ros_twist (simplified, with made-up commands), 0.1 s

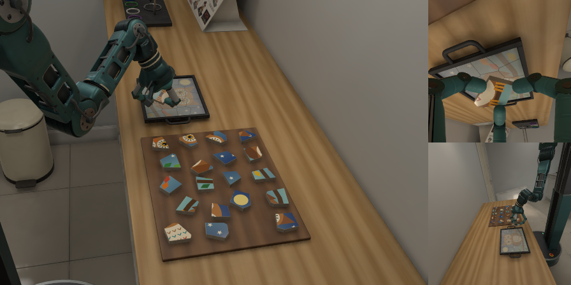R 346 392 77, 8 43 -90, -74 63 24, 41, tips 0 -29 137, 24 14 136, -25 14 136. Base. Camera 346 -717 809, 12 77 -63, 99 -9 7

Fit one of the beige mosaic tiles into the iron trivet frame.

twist: {linear: {x: -0.062, y: 0.154, z: -0.051}, angular: {x: -0.92, y: -0.17, z: 1.31}}
gripper: {position: 0.026}
thumb: {thumb_x: 0.000, thumb_y: 0.000, thumb_z: 0.000}
index: {index_x: 0.000, index_y: 0.000, index_z: 0.000}
middle: {middle_x: 0.000, middle_y: 0.000, middle_z: 0.000}
cmd_vel: {linear: {x: 0.000, y: 0.000}, angular: {z: 0.00}}
